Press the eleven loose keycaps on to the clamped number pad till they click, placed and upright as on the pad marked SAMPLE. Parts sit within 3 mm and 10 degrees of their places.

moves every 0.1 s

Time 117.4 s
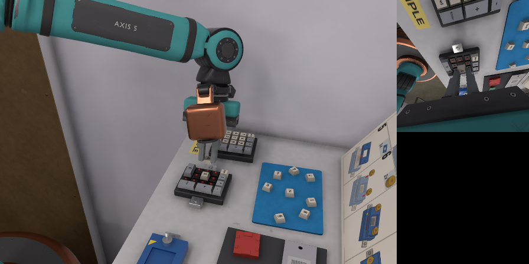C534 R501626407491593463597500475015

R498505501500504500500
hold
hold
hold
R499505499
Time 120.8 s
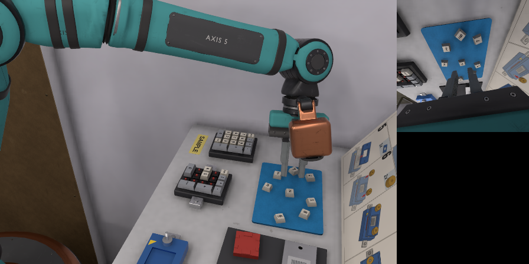C534 R545629397495593463599500487023

R498521489500501500500
R498520491
R498515495
R498509498
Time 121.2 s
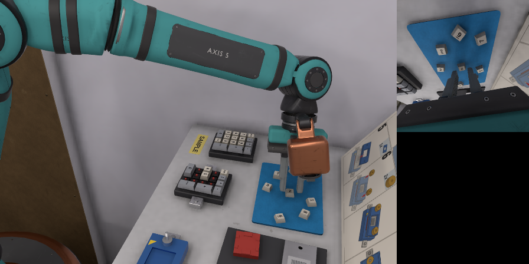C534 R544636394495593463599500486023

R499503500
hold
hold
R499499499500500500496
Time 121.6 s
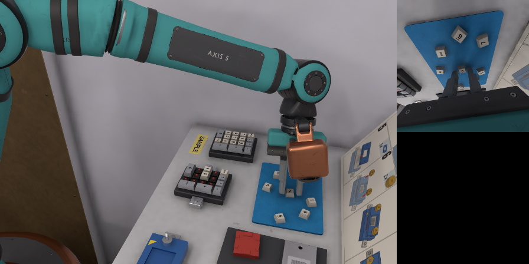C534 R544637394495593463599500486023

hold
R499499499500500500496
hold
R499499500500500500496
hold
R500497500500500500496
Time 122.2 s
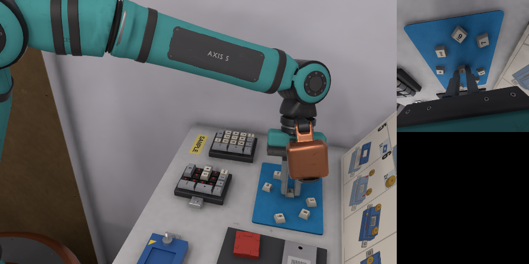C534 R544637394495593463599500486015

R500495499
R499490499
R499485499
R499480500
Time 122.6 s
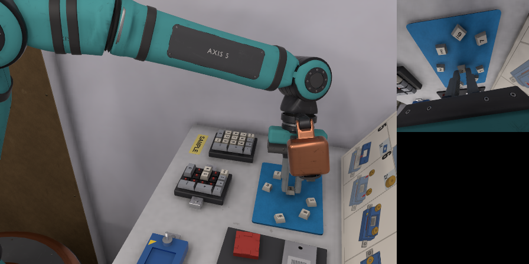C534 R544635394495593463599500486015

R499479500
R499483500
R499489499
hold
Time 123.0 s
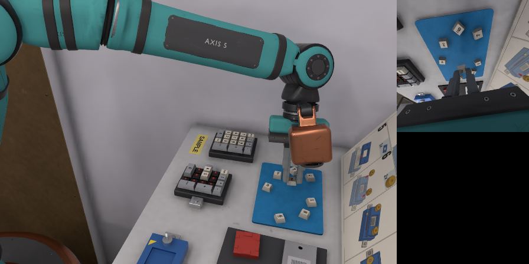C534 R544629394495593463599500486015

hold
hold
R495492501500496500500
R489486502500491500500
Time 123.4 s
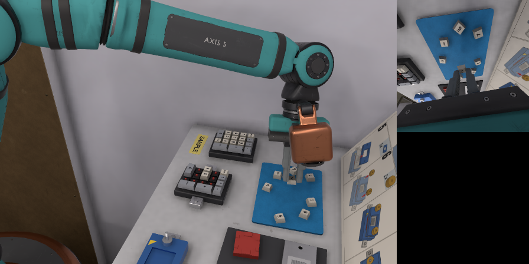C534 R544628394495593463599500489015

R479482504500482500500
R470483505501475499500
R463487507501469499500
R459490508500466499500
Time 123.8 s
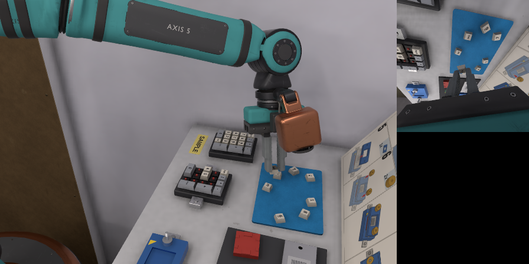C534 R533623396508593463598500520015

R458494510500464500500
R457496511500463500500
R456498511501463500500
R455498511501463500500
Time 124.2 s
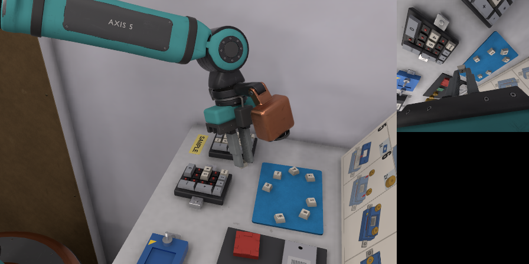C534 R518622400523593470579500562015

R456500511501463500500
R457501511500464500500
R459504511500467500500
R464507510501471500500
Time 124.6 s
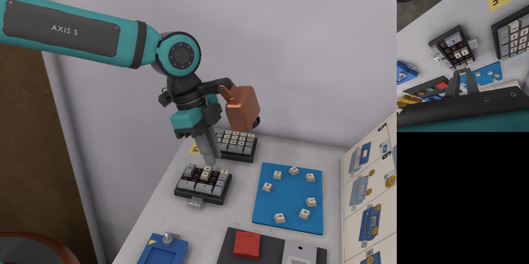C534 R503623404534593482545501589015

R473512507501478500500
R483515504501486500500
R491512502
hold
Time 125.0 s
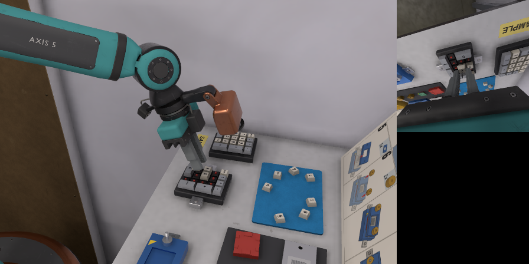C534 R497628405536593489529500596015

R498500500500499500500
hold
hold
R499506500
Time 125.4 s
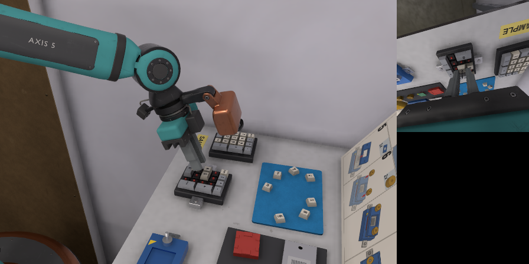C534 R497628405536593489529500596015

R499512500
R499513500
R500508499
R499504499
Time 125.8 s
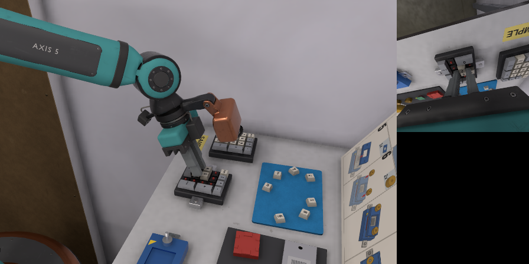C534 R497632405536593489529500596015

R499504499
R499504500
R499503500
R499502500
hold
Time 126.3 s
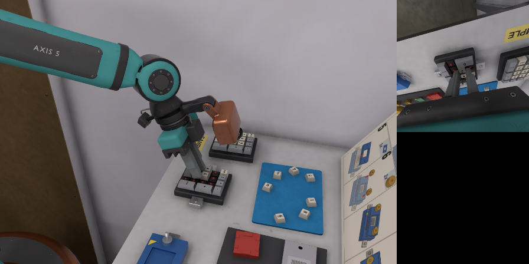C534 R497633405536593489529500596015

hold
R499500499500500500514
R500497499500500500508
R502489499
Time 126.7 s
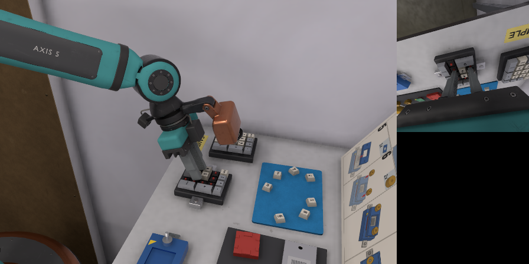C534 R497633405536593489529500596023

R507479500500499500500
R521473501500496500500
R537473501500493500500
R553479501500491500500
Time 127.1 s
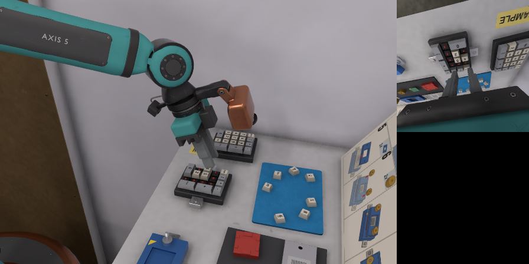C534 R506624406536593491523500597023

R563485501500490500500
R568491502500489500500
R570496501500489500500
R570499502500488499500
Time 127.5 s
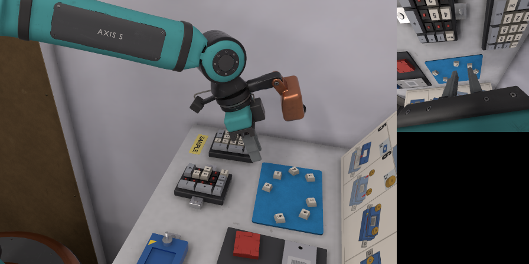C534 R531622407536593496510500599023

R569501501500488499500
R563505501500489499500
R554509501501491499500
R538513501501494499500
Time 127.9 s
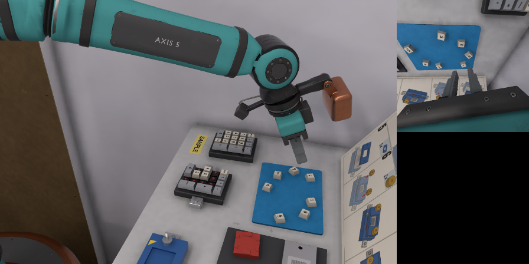C534 R553624408537593501497500600023

R522515500
R509511500500499499500
hold
hold
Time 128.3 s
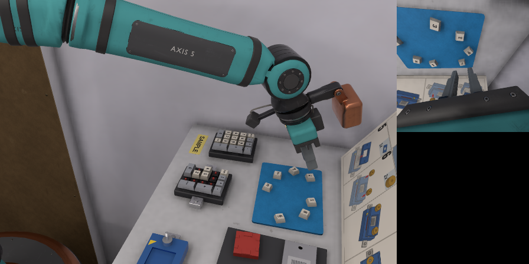C534 R557628408537593502495500600023

hold
R504507500
R508515500500499500500
R510521500
R507520500
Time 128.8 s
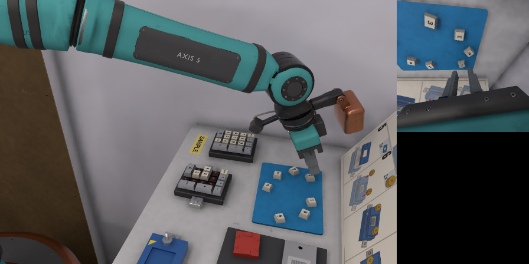C534 R559633408537593502494500600023

R503514500
R500509500
R500503499
hold
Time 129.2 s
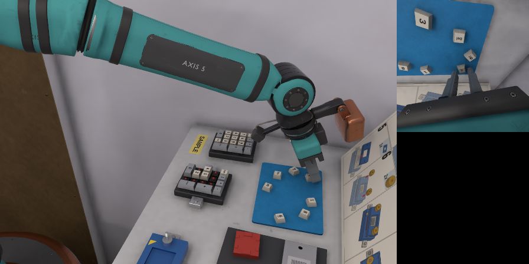C534 R560637408537593502494500600023

hold
R499499500500500500496
hold
R499499500500500500496
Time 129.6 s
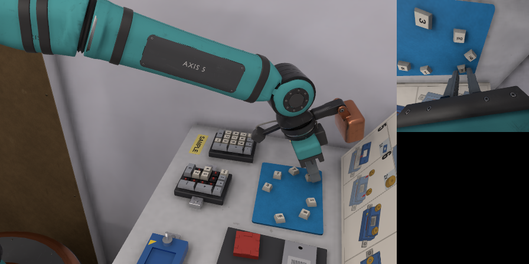C534 R560637408537593502494500600019

hold
R499498500500500500496
hold
R499498500500500500496
R499496499
R499493499
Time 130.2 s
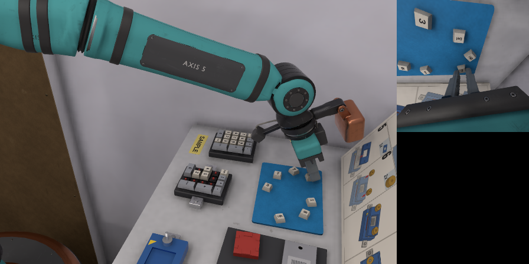C534 R560637408537593502494500600015

R499487499
R499482500
R499479500
R499480500
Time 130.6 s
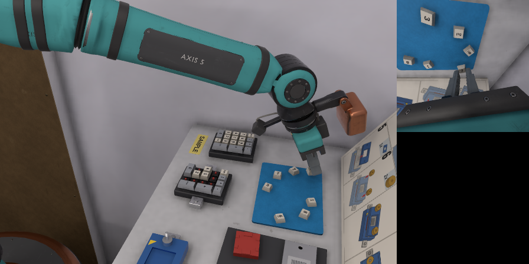C534 R560632408537593502494500600015

R500487499
R500493499
hold
hold
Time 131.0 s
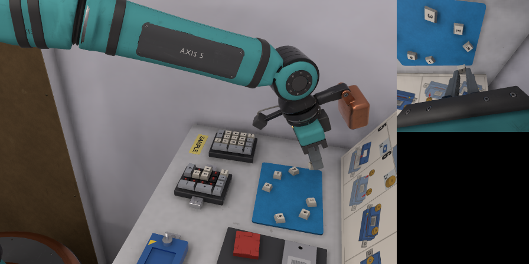C534 R560629408537593502494500600015

hold
R495493500500495499500
R491488501500489499500
R485484502500480500500
R481485502501473500500
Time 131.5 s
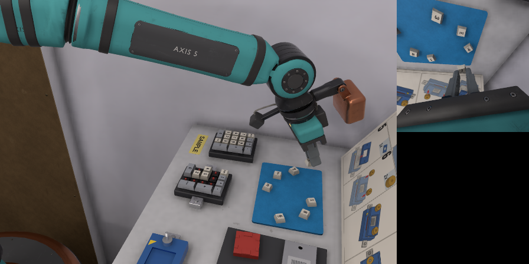C534 R558626409537593506483500598015

R478488503501467500500
R475491502501463500500
R472493503500461500500
R471494503500460500500
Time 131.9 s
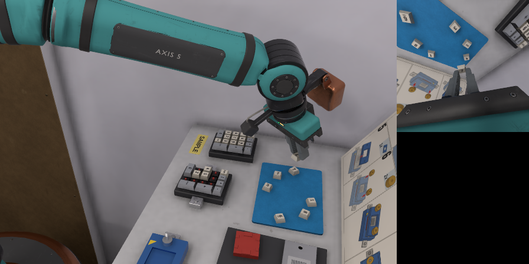C534 R550623410531593521442501582015

R471495503500460501500
R471496503500460501500
R471498502501460501500
R470498501501460501500
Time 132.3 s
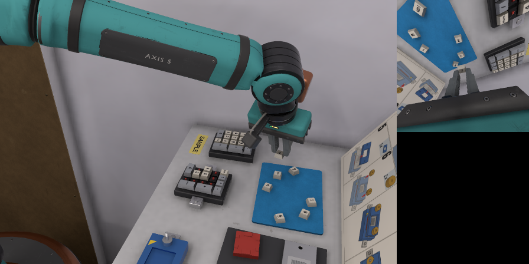C534 R539622411517593533410501544015

R469499500500460501500
R469499501500460501500
R470500500500460501500
R470499500500460501500
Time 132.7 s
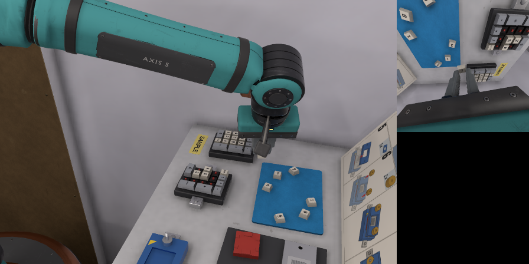C534 R529621411499593538400501496015

R470500499500460501500
R470500499499460501500
R470501498499460501500
R470501498499460501500
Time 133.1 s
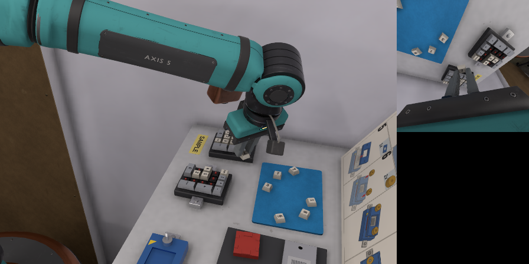C534 R519622410482593533414501448015

R470501497499460501500
R471502497499460501500
R474505497499463501500
R478508497499468501500
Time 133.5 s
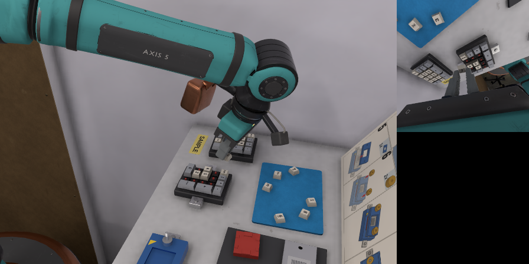C534 R508623409468593520449501414015

R483512497499476501500
R488513498500483500500
R493510499500491500500
R497504499500496500500
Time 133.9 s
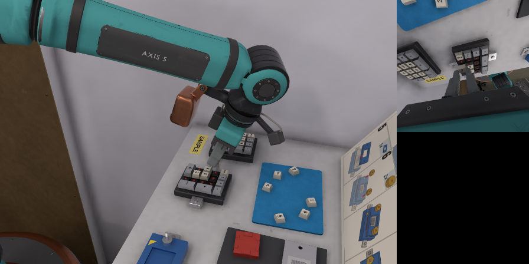C534 R504627408464593511471501404015

hold
hold
R499506500
R499512500
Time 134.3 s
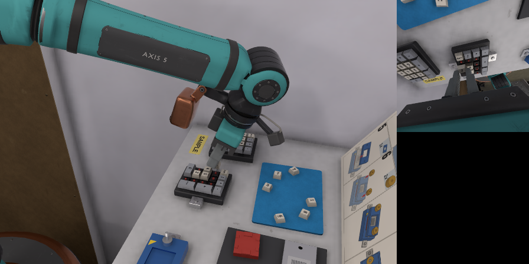C534 R504628408464593511472500404015

R499513499
R499508499
R499504499
R499503500
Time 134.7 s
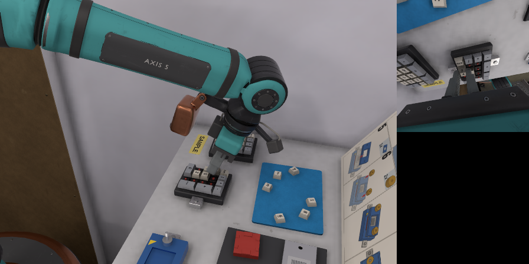C534 R504632408464593511472500404015

R499503500
R499503500
hold
hold
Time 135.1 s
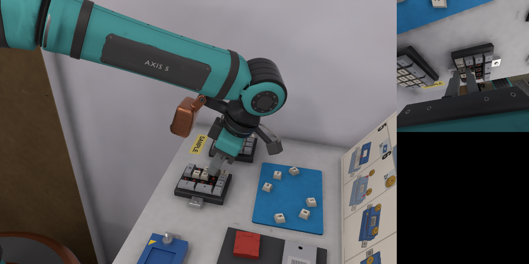C534 R504633408464593511472500404015

R499500499500500500515
R499497499500500500508
R500489498500502500500
R503479495500505500500
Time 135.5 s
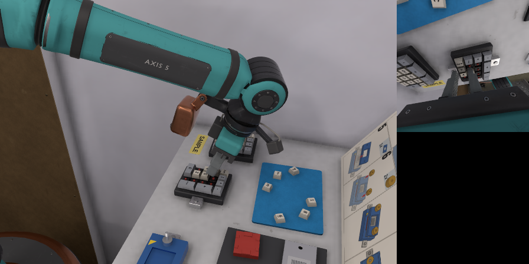C534 R504631408464593511471500404023

R511472487500513500500
R521472479500521500500
R529479471500529500500
R533486466500534500500
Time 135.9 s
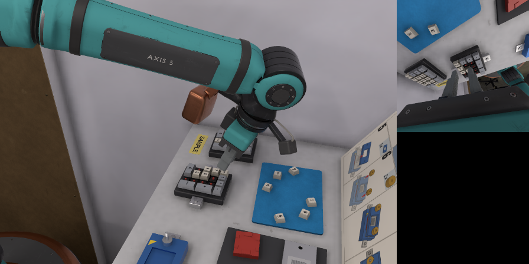C534 R512623400468593520446500416023

R535492463500536500500
R536496462500537499500
R536499463500537499500
R536502463500537499500
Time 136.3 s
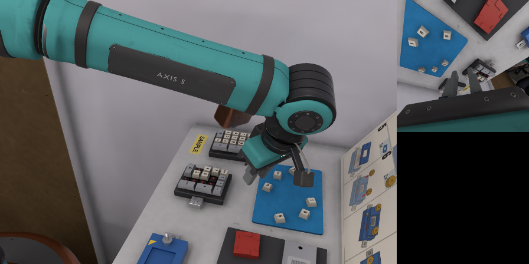C534 R525622387480592533414500449023

R534504466499534500500
R530509469499529500500
R521514479500521499500
R512516486500513499500
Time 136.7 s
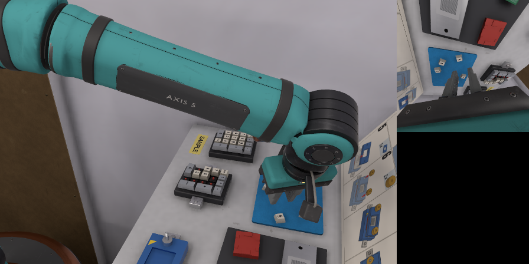C534 R536626377492592537402499480023

R505512495500506499500
hold
R500501500
hold
hold
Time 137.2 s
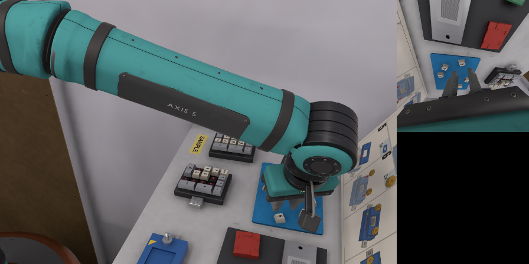C534 R537628376494593537401500484023

R498507505
R498515510
R497521512
R498520509
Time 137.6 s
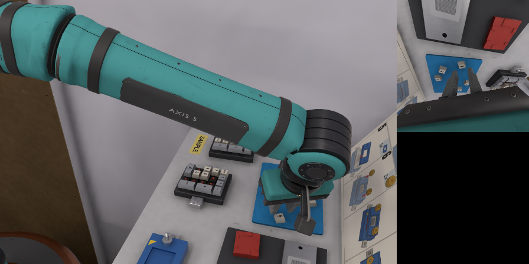C534 R536634379493593537401500484023

R498515505
R499509502
R499504500
hold
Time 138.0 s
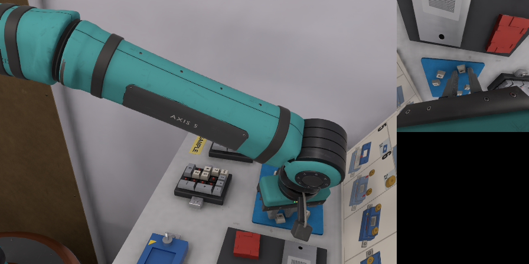C534 R536637380493593537401500483023

R499499500
hold
R499498501500500500496
hold
R500499500500500500496
